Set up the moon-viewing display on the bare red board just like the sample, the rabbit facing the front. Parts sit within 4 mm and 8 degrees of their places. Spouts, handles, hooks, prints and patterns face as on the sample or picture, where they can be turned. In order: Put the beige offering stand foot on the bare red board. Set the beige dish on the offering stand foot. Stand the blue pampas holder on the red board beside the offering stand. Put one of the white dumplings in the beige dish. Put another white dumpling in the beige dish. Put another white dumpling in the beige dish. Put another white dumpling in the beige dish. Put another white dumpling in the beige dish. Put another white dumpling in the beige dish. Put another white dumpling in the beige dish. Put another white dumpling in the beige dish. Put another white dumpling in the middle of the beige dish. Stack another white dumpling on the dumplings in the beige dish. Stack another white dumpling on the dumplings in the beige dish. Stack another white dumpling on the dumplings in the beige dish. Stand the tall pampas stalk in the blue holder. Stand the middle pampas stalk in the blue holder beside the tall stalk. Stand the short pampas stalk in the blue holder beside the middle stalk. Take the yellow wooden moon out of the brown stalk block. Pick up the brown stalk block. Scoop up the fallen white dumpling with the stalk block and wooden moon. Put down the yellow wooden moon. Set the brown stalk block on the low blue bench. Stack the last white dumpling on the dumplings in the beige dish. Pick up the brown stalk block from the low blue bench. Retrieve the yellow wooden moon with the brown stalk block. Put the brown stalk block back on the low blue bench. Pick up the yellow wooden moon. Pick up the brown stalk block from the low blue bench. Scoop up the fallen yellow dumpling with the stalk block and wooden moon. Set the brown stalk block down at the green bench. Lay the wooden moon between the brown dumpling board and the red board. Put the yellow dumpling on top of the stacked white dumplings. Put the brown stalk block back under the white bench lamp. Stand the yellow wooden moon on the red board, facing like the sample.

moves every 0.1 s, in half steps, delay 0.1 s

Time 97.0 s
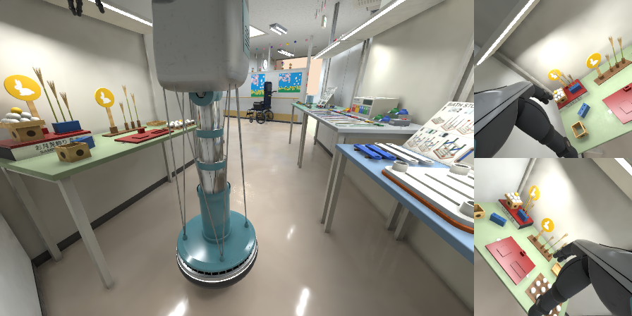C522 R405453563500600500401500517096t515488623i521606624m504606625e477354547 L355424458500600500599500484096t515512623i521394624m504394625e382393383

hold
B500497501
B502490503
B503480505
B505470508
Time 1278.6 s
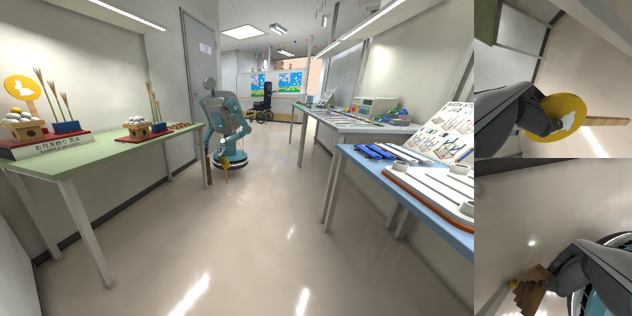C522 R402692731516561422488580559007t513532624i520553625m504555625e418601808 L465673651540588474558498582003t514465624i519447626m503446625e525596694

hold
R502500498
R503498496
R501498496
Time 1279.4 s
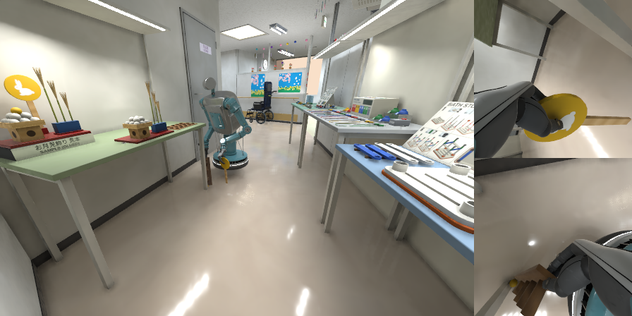C522 R402692730516560422488580559007t513532624i520553625m504555625e419601807 L465673651540588474558498582003t514465624i519447626m504446625e525596694

hold
hold
R499498504 L502502500502496500500
R498496510 L504504501504492501500
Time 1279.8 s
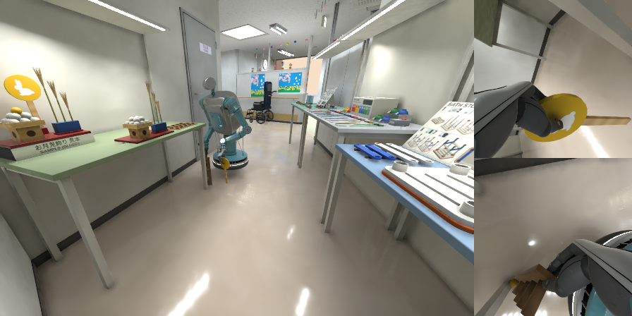C522 R402692730516560422488580559007t513532624i520553625m504555625e419601807 L465673651540588474558498582003t514465624i519447626m504446625e525596694

R497488516 L507506504506486501500
R497478516 L513508505508480502500
R497470514 L517512506510474502500
R495466513e499488526 L519514508514470501500
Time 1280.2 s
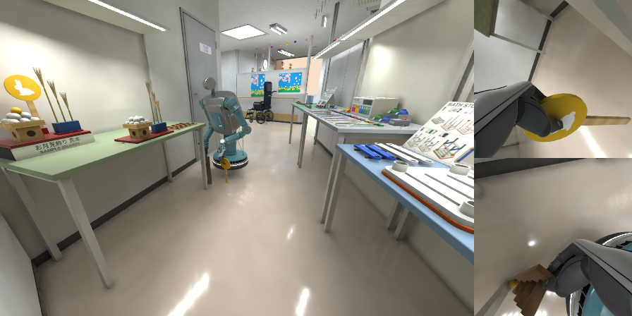C522 R401690732516560422488580559007t513532624i520553625m504555625e419600810 L467674652541589482549495587003t514465624i519447626m504446625e524597696

R496464511e499488526 L519514508514468501500
R498464510e499488524 L519514506514468503500
R498468510e502488521 L519516506514468503500
R498474508e500490518 L519514506514468503500
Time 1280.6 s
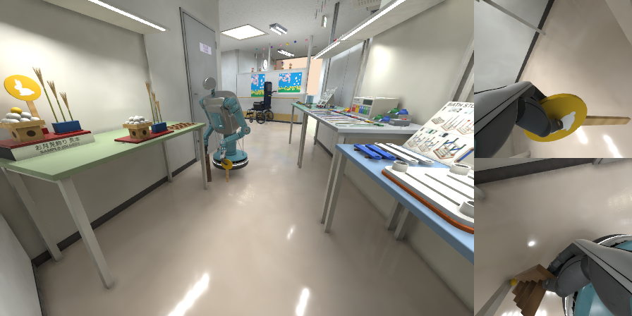C522 R401683735516561422488580560007t513532624i520553625m504555625e420597815 L471678655542591500529486595003t514465624i519447626m504446625e521599698

R497486504496498499500e494496511 L519514506512468500500
R494496499496494499500e485502505 L521514506512468500500
R489502496496490499500e471506502 L521514508514468503500
R487506495495486497500 L521516508514468503500
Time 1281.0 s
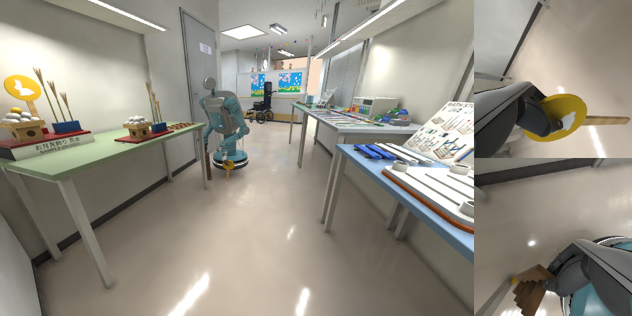C522 R400679736517560422487580559007t513532624i520553625m504555625e419596817 L475681657539590519506477597003t514465624i519447626m504446625e518600700

R482506496495480497500 L521516506514470503500
R478508496495478495500 L521516506514470501500
R477508493493478495500 L521516506514468501500t503477491i500516493
R479508494493478495500 L521516508512468502500
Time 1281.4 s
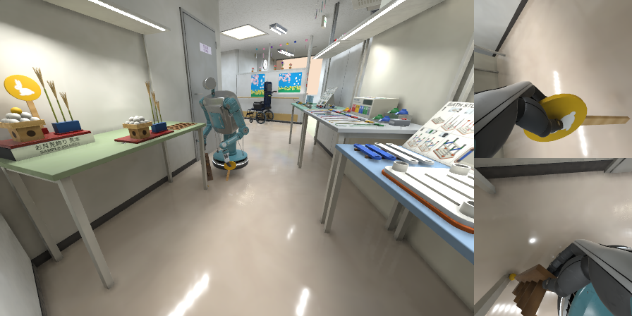C522 R397681735528558424482582555007t513532624i520553625m504555625e409598818 L480684659531588536484467593003t514465624i519447626m504446625e516601701

R479508494495476497500 L523514507512468502500i501517492m501507496
R479508494495476495500 L523514509514468503500i503519492
R479508494495478495500t507534485i499481491 L521516506514470503500i501517493
R479508494493478495500 L523516507514470501500i497511496m500509496
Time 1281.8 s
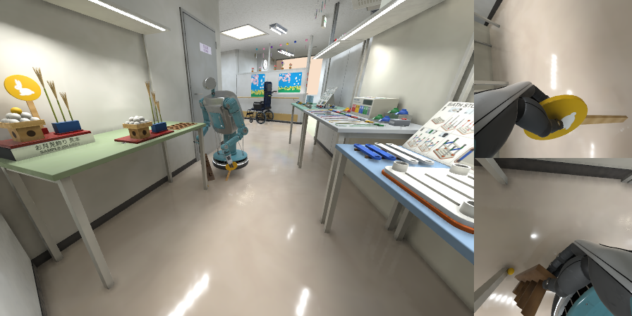C522 R393683733543555428475584549007t513532624i520553625m504555625e399599816 L484687661519584550464458583003t514465624i523449626m504445625e514602702

R479508494493476495500 L525516509514468501500i499514494
R479508494495476495500 L523516509514468503500i501517492m500507496
R479508494495478495500i496482491m500491496 L523516509512470502500i499516493m501507497
R479510492495478495500 L523516509512470502500
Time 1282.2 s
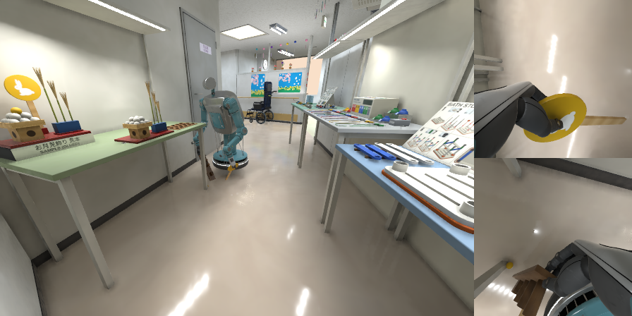C522 R389685732556551435470586541008t514532624i524553625m504557626e389600813 L488691664504579562447450568003t514465624i520447626m503446625e512603701

R477508491495478495500 L523516509514468501500i501518492m501506497
R479508494495478495500 L523516509514468501500
R479508494493478495500 L525516509512468502500i500516493m501507496
R479508492493476495500 L527516509512470502500i498513495m501508496
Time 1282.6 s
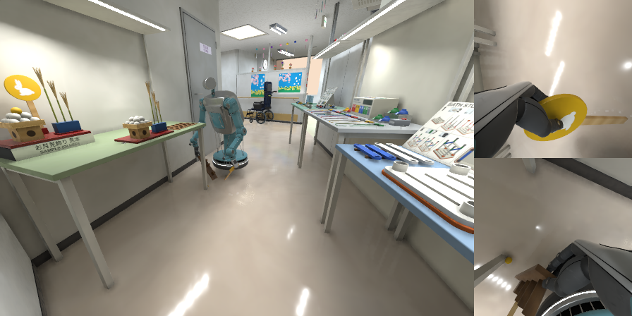C522 R385687731567548443466588534008t514533624i521553625m503556625e382601807 L492694666488572568434443549003t514465624i523448626m504446625e510603699

R479508492495476495500 L525518509514470503500i496511496
R481508492495478493500 L523518509514470501500
R483508493497480493500 L521514508512472500500
R485506493497482495500 L517512507510476502500t504478491i498515493m500509495
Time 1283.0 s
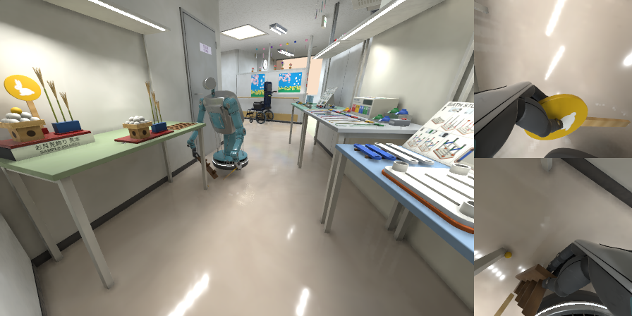C522 R381689730577543454464590525008t514532624i521553625m503556625e376601800 L497698668471565570426438527003t514465624i522447626m504445625e509604695

R489504496496488497500 L513508507506482501500
R493502496496494497500 L509506504504490501500
L506502501502496500500i496513494m501508496
hold
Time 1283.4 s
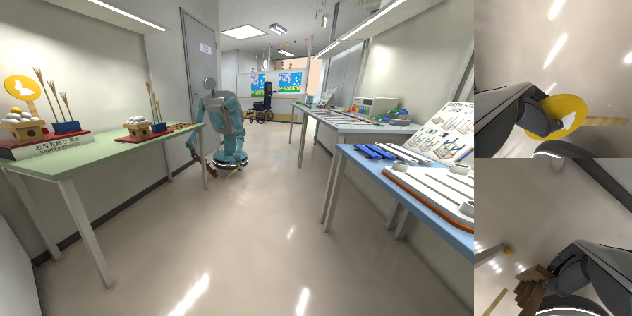C522 R379690729582542461463591520008t514532624i521554625m503556625e374602795 L499699670461561569424436513003t514465624i524448626m503446625e508604693

hold
Lt504478492i499517493m501507497
B501500500
B508496502
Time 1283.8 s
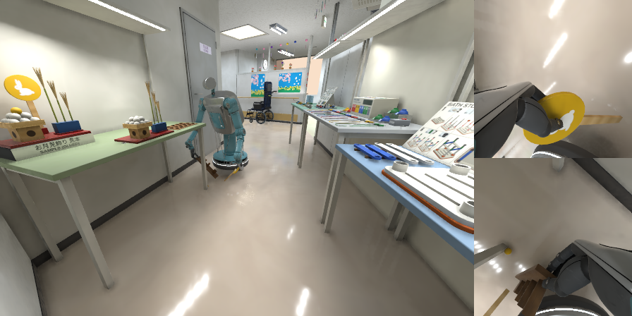C522 R379690729582542461463591520008t514533624i521554625m503556625e374602795 L499699669460561569424436512003t514464624i521446626m503446625e508604692

Li497515494 B520490506
L498500500 B533483510
B542477512
B548474514
